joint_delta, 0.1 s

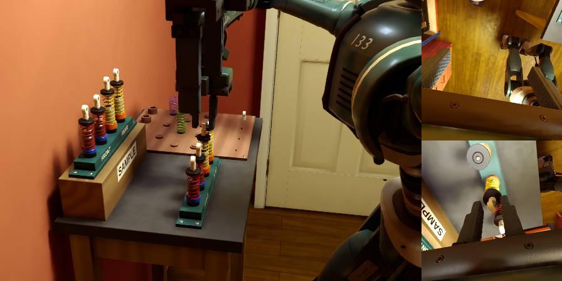R joints 105 29 -101 109 -79 83 -10, 406 -77 146, 1 -1 -100, -100 4 -1, 26. L joints 1 121 31 104 130 -108 29, 316 366 388, 0 0 -100, 0 -100 0, 110. Torso joints 405. Base. Camera 218 835 547, 17 -89 -43, -98 -19 1

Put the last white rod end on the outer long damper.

R519529514510520522483500 L500501501500501500501500 B500500500
